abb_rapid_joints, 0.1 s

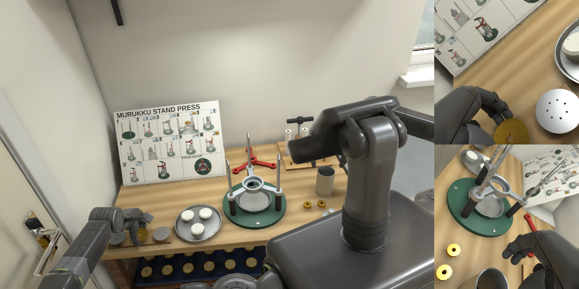R joints 79 75 -61 116 100 -66 -16, 437 -265 135, 0 0 -100, 57 82 0, 71, tips 15 4 124, 24 90 126, 6 90 125, -10 40 66, -21 39 59. L joints 98 74 -103 97 85 -40 6, 533 381 24, 0 0 -100, -94 34 0, 53, tips 15 -13 125, 23 -81 126, 6 -81 125, -10 -41 63, -22 -40 57. Torso joints 198. Base. Camera -173 287 794, 78 -23 -58, -36 -93 -11
T_ROB_R: MoveAbsJ [79.4,75.0,-60.8,116.4,100.2,-66.5,-15.7], vmax, fine, tool0;
T_ROB_R: g_MoveTo 71.2;
T_ROB_R: Set_thumb [15.2,3.8,124.3];
T_ROB_R: Set_index [23.8,89.9,125.7];
T_ROB_R: Set_middle [6.3,90.2,125.2];
T_ROB_R: Set_ring [-10.1,40.2,66.0];
T_ROB_R: Set_little [-21.0,39.5,59.4];
T_ROB_L: MoveAbsJ [98.1,73.7,-102.9,97.3,84.8,-40.2,5.8], vmax, fine, tool0;
T_ROB_L: g_MoveTo 52.8;
T_ROB_L: Set_thumb [15.3,-12.9,124.7];
T_ROB_L: Set_index [23.4,-80.7,125.6];
T_ROB_L: Set_middle [6.3,-80.6,125.4];
T_ROB_L: Set_ring [-9.9,-40.9,62.6];
T_ROB_L: Set_little [-21.6,-39.7,56.7];
Set_torso [198.1];
Set_base [0.0,0.0,0.0];

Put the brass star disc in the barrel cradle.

T_ROB_R: g_MoveTo 71.3;
T_ROB_R: Set_thumb [15.3,3.8,124.9];
T_ROB_R: Set_index [23.8,90.1,125.7];
T_ROB_R: Set_middle [6.3,90.4,125.2];
T_ROB_R: Set_ring [-10.2,40.3,65.5];
T_ROB_R: Set_little [-20.7,39.5,59.5];
T_ROB_L: MoveAbsJ [98.7,73.9,-102.5,97.6,85.1,-41.1,5.7], vmax, fine, tool0;
T_ROB_L: g_MoveTo 49.2;
T_ROB_L: Set_thumb [15.2,-15.3,124.6];
T_ROB_L: Set_middle [6.3,-79.5,125.2];
T_ROB_L: Set_ring [-9.9,-41.1,62.5];
T_ROB_L: Set_little [-21.1,-39.7,57.3];
Set_base [0.0,-0.1,0.0];
